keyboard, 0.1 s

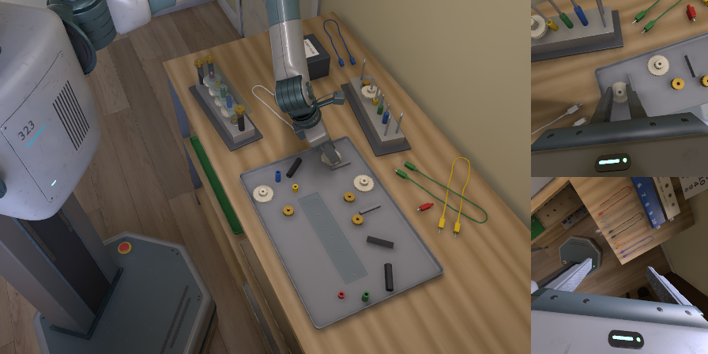R -312 562 39, 0 100 0, -26 0 -97, 128. L 153 982 802, 41 91 10, 24 0 -97, 30. Base. Camera 1789, -2 80 59, 100 2 0

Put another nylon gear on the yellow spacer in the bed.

L> x30
